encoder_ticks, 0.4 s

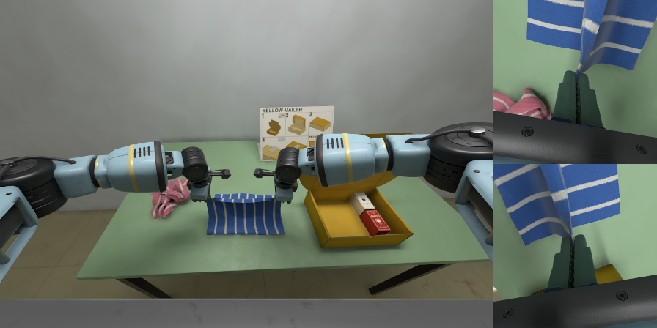R joints 105 26 -115 97 80 -64 -13, 485 -121 931, 17 -1 -98, 98 -4 17, 2. L joints 92 33 -99 97 73 -73 -24, 491 147 926, 16 0 -99, -99 3 -16, 2. Torso joints 506. Base. Head 0 42. Camera 112 0 1438, 74 0 -67, 0 -100 0
3237,2344,736,3155,2962,1323,1900,2,3100,2422,916,3152,2876,1214,1775,2,506,0,0,2048,2048,2525

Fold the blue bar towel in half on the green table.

3160,2288,699,3009,2870,1422,1888,0,3031,2362,895,2997,2783,1327,1733,0,506,0,0,2048,2048,2526
